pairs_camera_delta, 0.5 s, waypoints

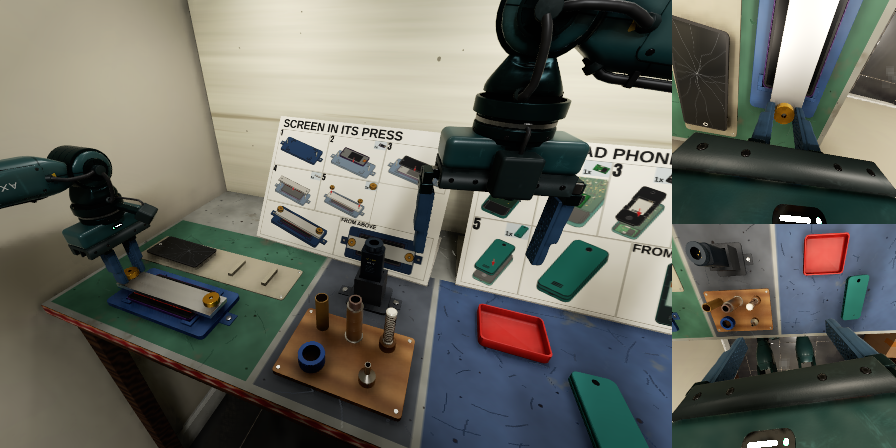R 154 23 325, 0 86 52, 98 9 -15, 110. L -394 90 567, 0 85 52, -35 49 -80, 26. Base. Camera 415, 0 -86 -52

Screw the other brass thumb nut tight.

R: position x=+0 y=+0 z=+0 | L: position x=+0 y=+0 z=+1 rotation rx=+0.1 ry=+57.9 rz=+35.5 grip=-11 | base forward=+0 left=+0 turn_left=+0.0
